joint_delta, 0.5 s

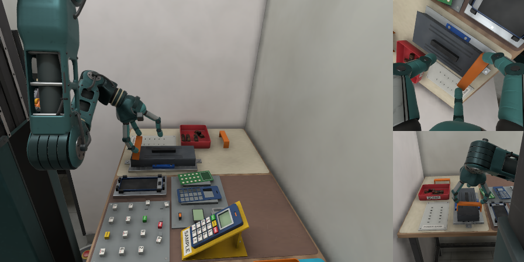R joints -87 -29 140 -61 -98 -104, 232 132 97, 35 6 -94, -94 8 -34, 97, tips 0 -54 153, 50 29 153, -50 29 153. Torso joints 742. Base. Camera 280 -575 496, 17 87 -46, 99 -16 5

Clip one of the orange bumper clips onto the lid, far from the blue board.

R378503455408421576485t500500500i480488497m521488497
